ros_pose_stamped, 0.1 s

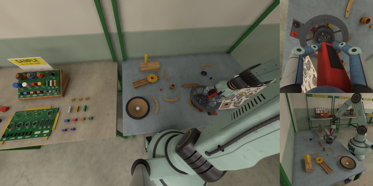R 280 -308 197, 17 -1 -99, 99 -2 17, 40, tips 0 -24 146, 24 15 145, -28 15 146. Base. Camera 34 203 751, 48 -5 -87, -10 -99 0
pose: {position: {x: 0.2801, y: -0.3076, z: 0.1967}, orientation: {x: 0.711, y: 0.698, z: 0.055, w: 0.064}}
gripper: {position: 0.0401}
thumb: {thumb_x: 0.0000, thumb_y: -0.0244, thumb_z: 0.1457}
index: {index_x: 0.0238, index_y: 0.0152, index_z: 0.1455}
middle: {middle_x: -0.0276, middle_y: 0.0153, middle_z: 0.1457}
base: {forward: 0.0000, left: 0.0000, turn_left: 0.000}

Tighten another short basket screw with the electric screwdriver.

pose: {position: {x: 0.2803, y: -0.3057, z: 0.1967}, orientation: {x: 0.711, y: 0.698, z: 0.052, w: 0.067}}
gripper: {position: 0.0252}
thumb: {thumb_x: 0.0000, thumb_y: -0.0091, thumb_z: 0.1394}
index: {index_x: -0.0081, index_y: 0.0019, index_z: 0.1264}
middle: {middle_x: 0.0101, middle_y: 0.0031, middle_z: 0.1257}
base: {forward: 0.0000, left: -0.0001, turn_left: 0.000}
